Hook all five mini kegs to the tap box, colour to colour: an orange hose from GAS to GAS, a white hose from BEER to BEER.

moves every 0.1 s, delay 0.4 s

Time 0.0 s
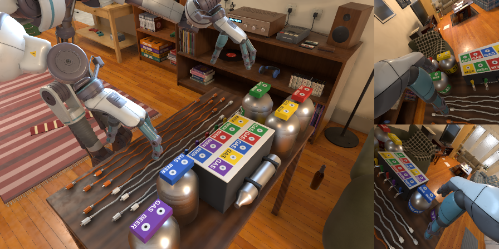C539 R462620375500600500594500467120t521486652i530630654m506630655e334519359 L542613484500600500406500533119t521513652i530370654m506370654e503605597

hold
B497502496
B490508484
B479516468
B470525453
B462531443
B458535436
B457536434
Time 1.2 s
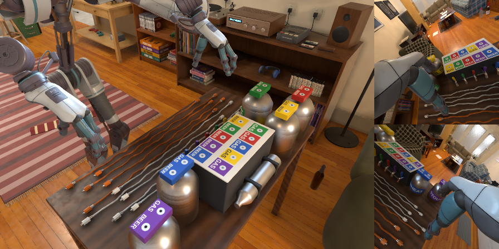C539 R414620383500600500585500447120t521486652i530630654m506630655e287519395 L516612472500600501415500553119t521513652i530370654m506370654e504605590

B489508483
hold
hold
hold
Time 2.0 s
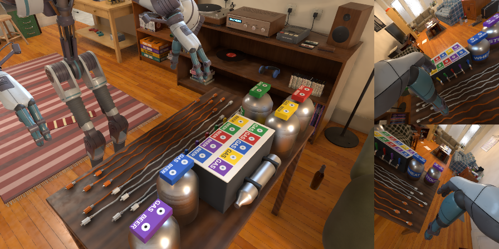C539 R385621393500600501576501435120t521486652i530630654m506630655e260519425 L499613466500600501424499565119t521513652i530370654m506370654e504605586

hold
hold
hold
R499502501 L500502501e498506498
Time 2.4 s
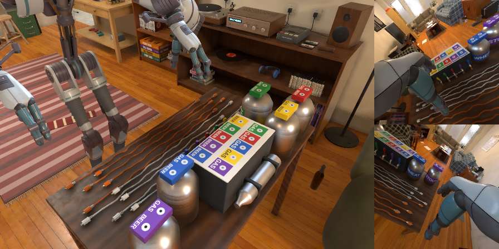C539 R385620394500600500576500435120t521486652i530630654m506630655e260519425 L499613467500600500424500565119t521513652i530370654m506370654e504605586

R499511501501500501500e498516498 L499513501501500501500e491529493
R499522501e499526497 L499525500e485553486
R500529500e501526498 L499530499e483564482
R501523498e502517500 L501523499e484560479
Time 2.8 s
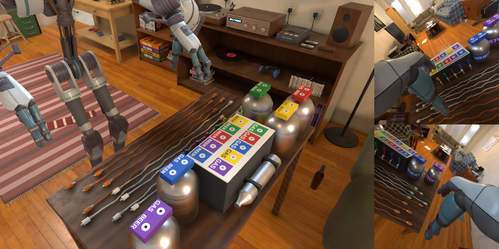C539 R385620393500600500576500435120t521486652i530630654m506630655e260519425 L499613467500600500424500565119t521513652i530370654m506370654e503605586

R501515499e502512502 L501514500e485552477
R500506500499500499500e500507504 L500505501499500499500e485541477
R500499501e498504504 L500496500499500498500e487525481
R500497500499500499500 Le492509490
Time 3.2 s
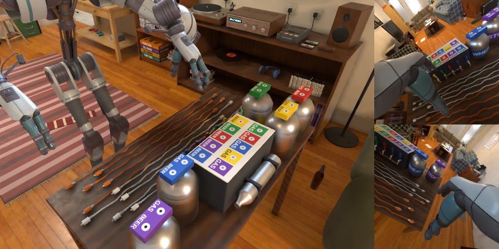C539 R385632393499600502576502435120t521486652i530630654m506630655e260529424 L499625467498600502424498565119t521513652i530370654m506370654e497629580

hold
hold
hold
hold
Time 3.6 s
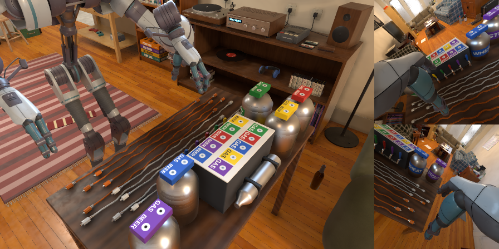C539 R385632394500600500576500435120t521486652i530630654m506630655e260531425 L499624467500600500424500565119t521513652i530370654m506370654e491641573

Li498500500m500512500
Li495500500m500542491
Li493500499m501567464
Li494500499m502558446
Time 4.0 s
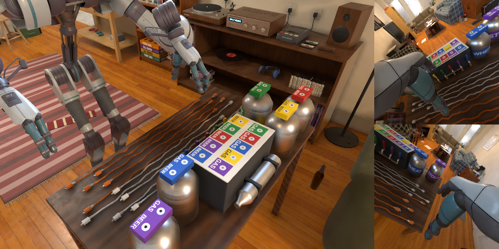C539 R385632394500600500576500435120t521486652i530630654m506630655e260531425 L499625466500600500424500565119t521513652i530370654m506370654e491641573

Lm501530455
Lm501508475
R500500500 Lm501501490
Lm501501495
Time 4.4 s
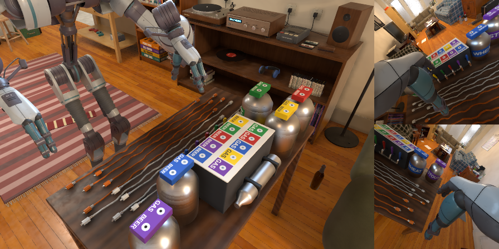C539 R385632394500600500576500435120t521486652i530630654m506630655e260531425 L499625466500600501424500565087t521514652i523371653m507442610e491641573

hold
hold
Ri499500500m500498500
Ri497500500m500476498
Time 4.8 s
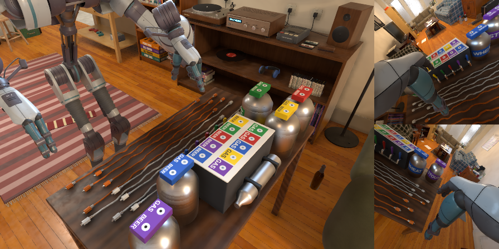C539 R385632394500600500576500435120t521486652i530630654m506630655e260531425 L499625467500600501424500565085t521514652i522371653m508445594e491641573

Ri494500500m500446482
Ri493500499m502434454
Rm503453449
Rm502480464
hold
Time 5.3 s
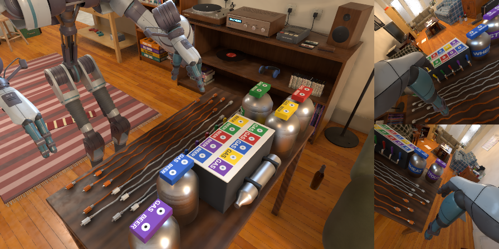C539 R385632394500600500576500435116t521486652i528630653m506614654e260531425 L499625467500600501424500565085t521514652i522371653m509446593e491641573

Rm500498492
Rm500499494
hold
hold
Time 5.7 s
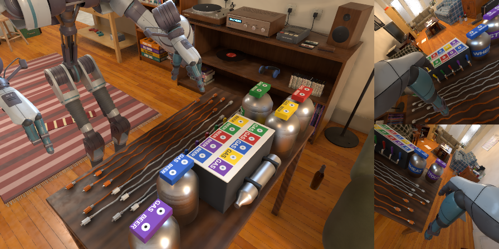C539 R385632394500600500576500435084t521486652i522626654m508555600e260531425 L499625467500600501424500565085t521514652i522371653m509446593e491641573

hold
hold
hold
hold
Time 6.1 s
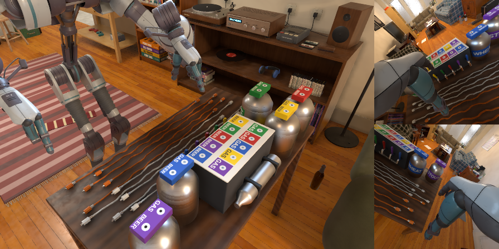C539 R385632394500600500576500435084t521486652i522626654m508554593e260531425 L499625467500600501424500565085t521514652i522371653m509446593e491641573

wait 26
R500501501
R499503502500499501500
R498505502499498501500e497507500
R497506502499498501500e496511500
R496508502499499502500e496513499
R494510501499500503500e496513499
R493512501498501503500e497515499
R493513501498501503500e496516499
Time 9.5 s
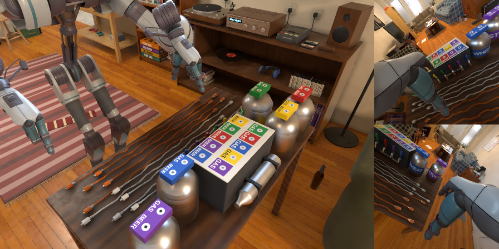C539 R384634394499600500577501437084t521486652i522626654m508554593e259534425 L499625467500600501424500565085t521514652i522371653m509446593e491641573

R492514501498501504500e497518498
R492516502499502505500e497521497
R493516503498502505500e500522496
R494517503498501505500e501523496 L500500500
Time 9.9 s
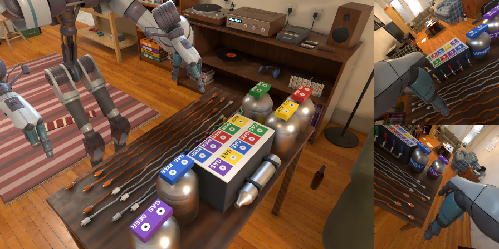C539 R381638395495600497577502436084t521486652i522626654m508554593e257540425 L499625466500600500424500565085t521514652i522371653m509446593e491641573

R495517504497500506500e502524495
R496518505497500506500e502527495
R498516506497500506500e505526494
R500516506496500506500e508526492
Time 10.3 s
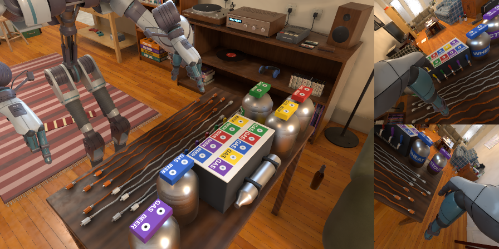C539 R378645396488599495575506434084t521486652i522626654m508554593e256548423 L499625466500600500424500565085t521514652i522371653m509446593e491640573

R501515507496500507500e509524492
R503514507495499507500e512525491
R504514508495499507500
R507510507494499506500
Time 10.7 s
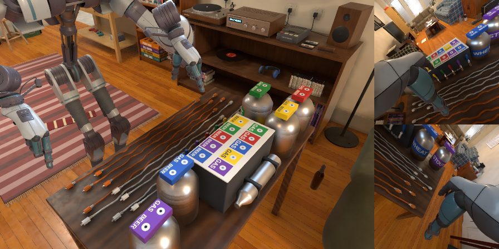C539 R377653398479597490575510434084t521486652i522626654m508554593e258558421 L499625466500600500424500565085t521514652i522371653m509446593e491640573

R508509507494498506500e518521489
R508507507493498507500e520519488
R510504507492497507500e524517487
R512503507491497507500e526517486
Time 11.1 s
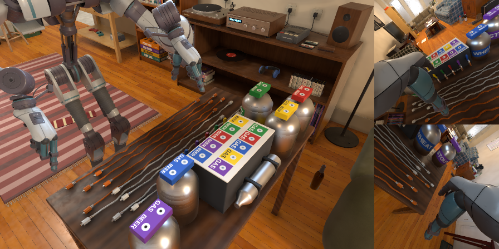C539 R378657400471594484574512434084t521486652i522626654m508554593e263568417 L499625467500600501424500565085t521514652i522371653m509446593e491641573

R512500505491497506500e526512487
R511499505491498506500e526510487
R509498505491499506500e527508487
R507499505491500506500e527505487
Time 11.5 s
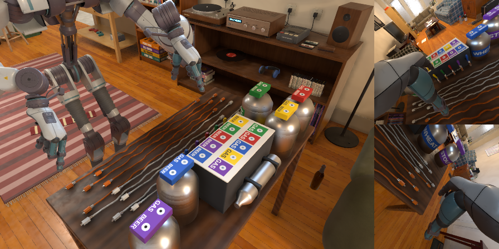C539 R381659402464589474576512436084t521486652i522626654m508554593e271575412 L499625467500600501424500565085t521514652i522371653m509446593e491641573

R505500505491500506500e527504488
R505497503490501505500e527502489
R504497503490501504500e526501490
R504494501490501504500e525498490
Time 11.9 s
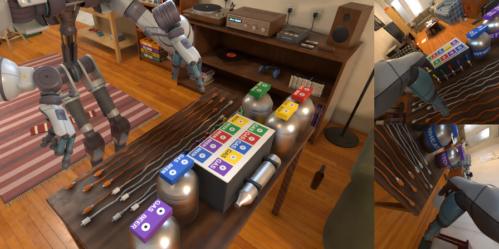C539 R385658404457582462576510436084t521486652i522626654m508554593e282579407 L499625467500600501424500565085t521514652i522371653m509446593e491641573

R503493501491500504500e524498492
R503492500491500503500e522494492
R502491500491500503500e522494493
R502490499491501503500e520494493
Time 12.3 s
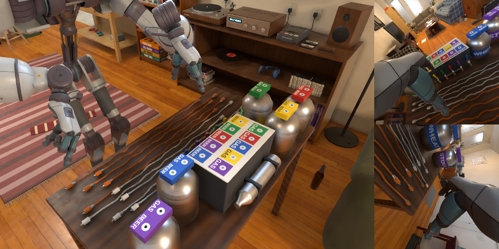C539 R386656404452573452575506434084t521486652i522626654m508554593e293579402 L499625467500600501424500565085t521514652i522371653m509446593e491640573

R502491500492501502500e519496495
R501492499492500502500e516493495
R500493499493500502500e514494496
R501493499494500501500e512495497
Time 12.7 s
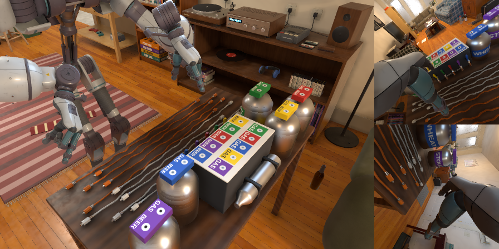C539 R387652404449564443575500433084t521486652i522626654m508554593e301576399 L499625467500600501424500565085t521514652i522371653m509446593e491641573

R501494499496500501500e509496498
R500495499497500501500e507497499
R500497500498500501500e505498499
R500498500498500500500e504498499
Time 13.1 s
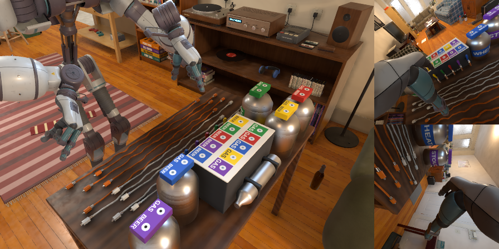C539 R388648403448557437575495434084t521486652i522626654m508554593e306574398 L499625467500600501424500565085t521514652i522371653m509446593e491640573

hold
hold
hold
hold
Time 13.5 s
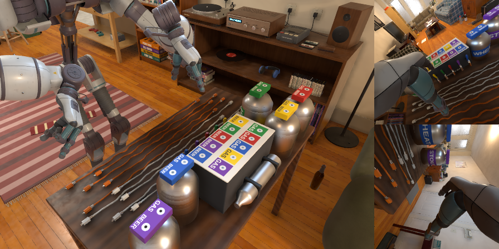C539 R388647403447554435575493434084t521486652i522626654m508554593e309573397 L499625467500600500424500565085t521514652i522371653m509446593e491640573

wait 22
R500504500t500503501i499496501 L501507509502500499500t500497501i500511502
R500508500t500506501i500493500 L502514519504500497500t500493501i500514502
R500512500t500509501i500491500 L502521529506499494500t500491501i500515501
R501514500t500511500i500491499 L503523534508499492500t500490500i500511500
R500517500t500511500i500491500 L503527539511499490500t500490500i500511500
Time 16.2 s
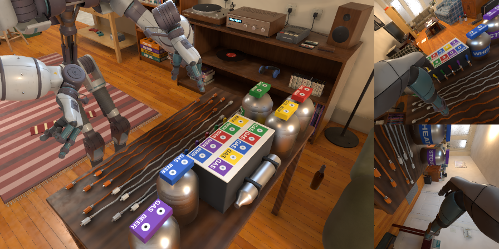C539 R387647403447554435575493434082t521487652i522624654m508554593e309573397 L499626468501600501424500565083t521513652i522373653m509446593e491641574

R500518500t500511500i500490500 L503529543513500489500t500489500i500510500
R500518500t500510500i500490500 L503528545514500487500t500489500i500511500
R500518500t500511500i500489500e507505499 L504526545514499487500t500489500i500511500
R500518500t500511500i500489500 L504524544514499487500t500489500i500511500
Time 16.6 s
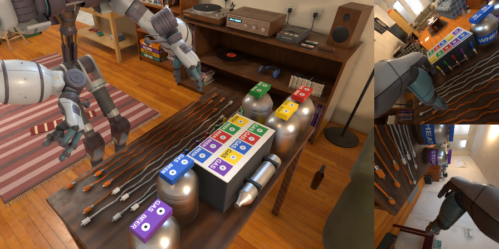C539 R388653403447554435575493434063t522500653i522612655m508554593e311576397 L501635482512599512423501564061t522501653i522391654m509446593e492642587

R500517500501500500500t500511500i500489500 L503523542514499488500t500489500i501511500e505488533
R500514500t500511500i501489500 L502519533512499490500t500489500i501511500e510483527
R500510500t500510500i501489500 L501513523509500492500t500490500i501511500e523465519
R500508500t500509500i501489500 L501512518507500494500t500490500i500506500e533449512
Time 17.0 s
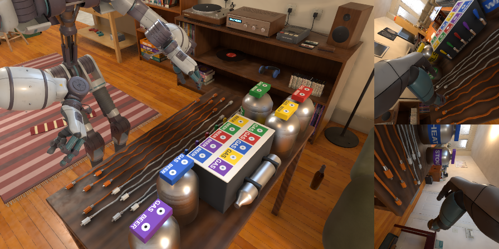C539 R388662403447554435575493434040t522515653i522596655m508554593e313579397 L504647504532589533424504564038t522485653i522407654m509446593e494640604

R500507500t499509500i500495500 L502511518506500495500t500490500i500504500e536439507
R500508500t500510500i501495500 L501512519506499496500t500490500i500503500e532441502
R500508500t500501499i500496499 L501513519506499496500t500498499i500504499e527444497
R500508500t502515496i503480495m500500497 L501513519506499495500t501484496i503520495m500500497e523446492
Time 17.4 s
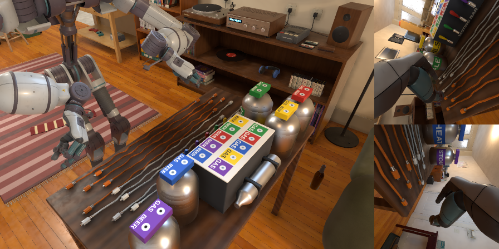C539 R388665403447554435574493434024t522526653i523584655m508554593e315581397 L505652513542580542424505565022t521474653i523418655m509446593e502627613

R500509500t500501500i500499500m500501500 L501514519506500495500t500499500i500500501m499500500e520448486
R500509500t499501501 L501515520506500495500t499499501i499495502m500500501e518449480
R500510500t499498502 L501520523507499495500t500499500i500498500m500500501e516450473
R500511500t501510498i502490497m500500499 L501523526508499495500t500500501i500497500e513451464
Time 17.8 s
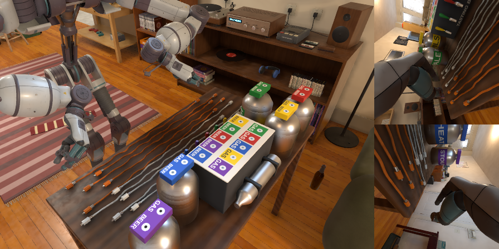C539 R388669403447554435574493434010t522534652i524575653m508554592e316582397 L506657522548573549424506565008t522464652i524426653m509446592e514603612

R500513500t500501500i500501500m500499500 L502526527508499494500e510457458
R499515500 L502529527508499494500i499495501e505473459
R500513500t499496501m500500501 L502530523506499496500e501489467
R500511500 L500529516504499498500e500503480
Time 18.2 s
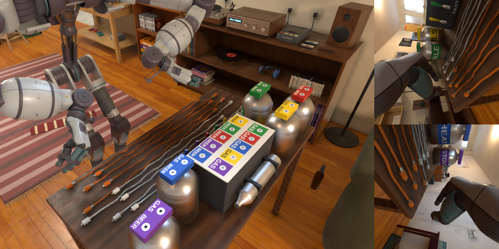C539 R388673403447554435574493434007t522538653i524576654m508555593e318584397 L507665532554563555425507565005t522461652i524426654m509446593e521583601

R501508500 L499524510e499510491
R501504500 L499513504
L499505501
hold
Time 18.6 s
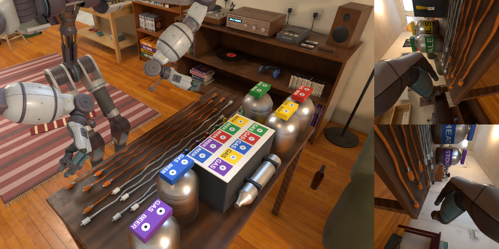C539 R388678403447554435575494434009t521537653i524578654m508554593e319587397 L508676542558554561425508565009t521463653i523421655m509446593e521576588

hold
R501515499 L503517497500500501500
R502529498499501499500 L506532495e497523499
R502534498 L505535496500500501500e495532505
R502525498 L503526498e495529512
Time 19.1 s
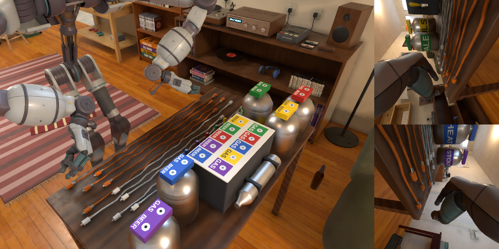C539 R388680403447555435575493434009t521537653i524579654m508554593e320587397 L508679543558554561424507565009t521463653i523421655m509446593e521578588

R500518500500499500500 L501519501e495523512
R499513501 L499514501e496517508
R499510501 L499510500
R499507500 L500509500
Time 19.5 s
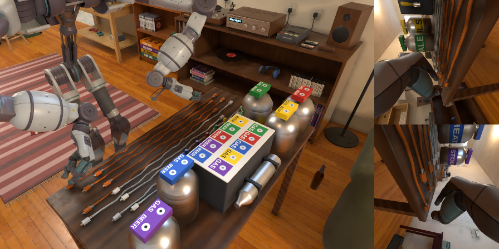C539 R388690402447554435574492433009t521537653i524579654m508554593e324594398 L510690541557555562424506565009t521463653i523421655m509446593e519589589

R500503499 L501506500
hold
R501501500 Li500499501
hold
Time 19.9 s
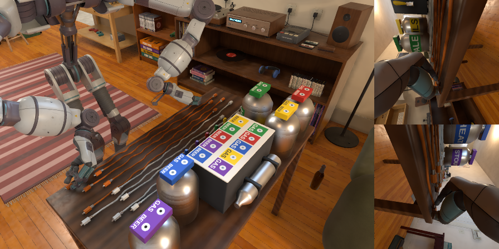C539 R388695402447554435574492434009t521537653i524579654m508554593e325596399 L510696542557555562424506565008t521463653i523422654m509446593e518594591

Rt501499501
Lt502500500
Rt501503500i500498500 Lt501496500i500503500
Rt501506500i500497501 Lt501494500i500505500
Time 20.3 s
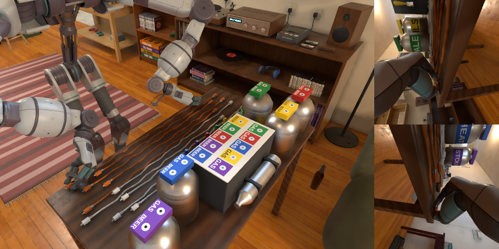C539 R388696402447554435574492434009t521538653i524579654m508554593e325596399 L510696542558554561424508565008t520463653i523422655m509446593e518595591

Lt501497500
Rt501505500i501495500 Lt501499500i501507500
Rt501500500i501493500 Li501508499
Ri501492499 Li501509499
Rt501503499i501496499 Li502510499
Rt502512497i502490497m500500498 Li502510499
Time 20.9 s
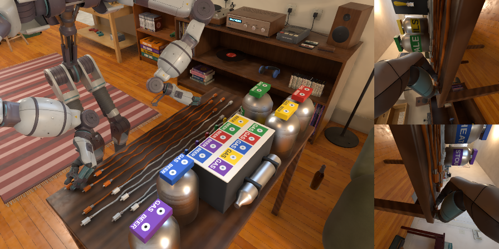C539 R388696402447554435574492434005t521541654i523577656m508554593e325596399 L510696542558554561424508565007t520462654i523423656m509446593e518595590

Rt502521493i503482493m500499496 Lt502487497i502513496m500500499
Rt503527490i504476490 Lt503479494i504520492m500500496
Rm500500496 Lt504472491i505527488
Ri504478491m500500496 Lm500500496
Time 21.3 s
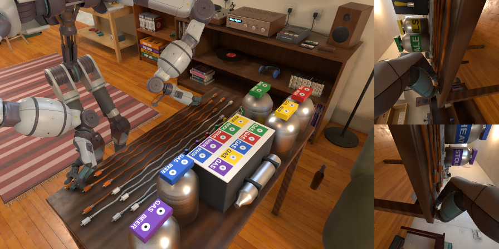C539 R388695402447554435574492434004t521540654i524574656m508554593e325596399 L510696541558554561424508565006t520463654i524427657m509446593e518595590

Rt503525491m500500496 Lm500500496
Rm500500496 Lm500500496
R502500499 L501505500m500500496
R502497499m501500496 L501503500
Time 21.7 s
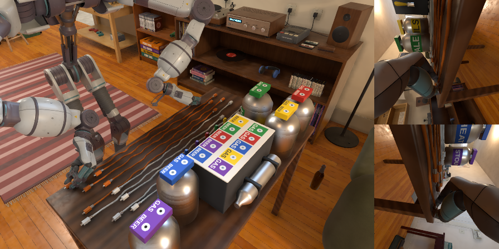C539 R388695402447554435574492433001t521542653i524571655m508554588e325596399 L510695542558554561424508565003t521462654i524430655m509446589e518595591

R502494499 L501499500m500500496
R502491499t503522493i503481493m500500496e500492498 L500496500
R501487500t503515496i502488496m500501497 L500490500
R500482500t503513497i502491497 L500482501t505478493i502520492m500499498
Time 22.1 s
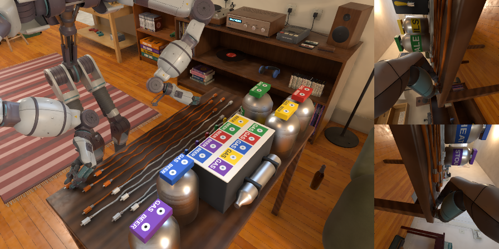C539 R388695402447554435574492434000t520542653i524572655m509554583e325596399 L510695542558554561424508565003t521462654i525431655m509446584e518594591

R499484500m500501499 L500483501t505485496i500513495m500499498
L499491500t505488497i500510496m500499498
R500499501t502512497i501488497 Lm500499499
hold
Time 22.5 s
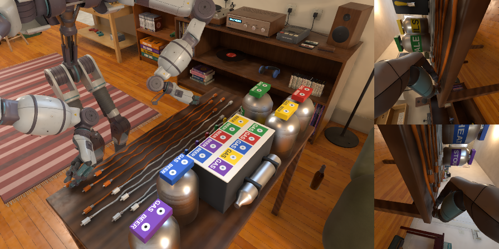C539 R389691402447554435574492434002t520542653i524572655m509555579e324593398 L510692541557555561424507565001t519460653i527431655m509446581e519592593

hold
hold
R505492502t502514495i502487495 L500491501t503486496i502514495e502492501
R513482505t503516495i503485494 L501481500t503484496i502516495e503486505
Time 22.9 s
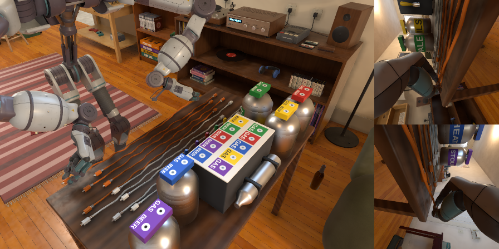C539 R388687402447554435574492434002t521543653i524574656m509555579e323592398 L510689542557555561424506565003t521460654i525430655m509444578e519590594

R521475507501502498500t503518494i503483494 L504471500498498501500t503484495i502516494e503480512
R526472509502503497500t503516495i503485495 L506468502496496502500e503479519
R532469509504504495500 L509462502493494503500e503476527
R536466509505505493500i502484495 L511458503491492504500t504480494i503519493e501474534
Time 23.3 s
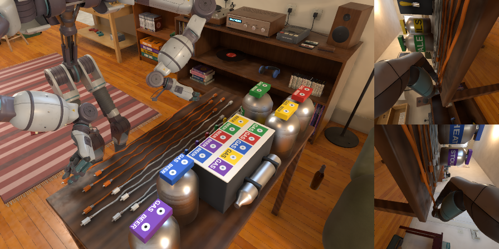C539 R390685403447554435574492434002t521543653i524573655m509555579e324591398 L510686542557555561424506565003t521460654i525430655m509444578e520587594

R540463508506507491500 L515453503489490505500t504477492i504522491e498473539
R542463508507508490500 L517452503487489505500t504474491i504525489e496473543
R542466506507508489500 L518455504486489506500t505471489i504528487e493477544
R543466505507508489500 L518455503486488506500t505473491i501527488e492478542
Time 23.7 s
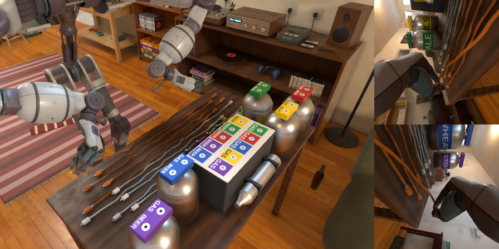C539 R401674406448560439571491430001t521543653i525573655m509555579e330588397 L513673542551561560420508560003t521460653i525431655m509444578e521578605

R541469504508508489500 L519458503486488506500t506480494i500521491m500500499e490482537
R540470503508508488500 L519459502486488506500t506485496i501516494e490482536
R539472501507508488500 L520461502486488506500e489486532
R538472501507508489500 L520462502485488505500i503515495e488489531
